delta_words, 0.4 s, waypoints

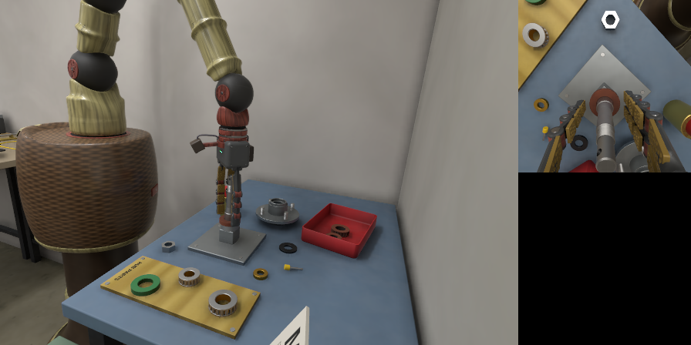R -53 292 647, 0 100 1, -40 -1 92, 63. Base. Camera 378, 2 28 96, 100 -6 0

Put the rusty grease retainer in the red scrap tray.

R left 1 down 6 tipaway 0 B500500500
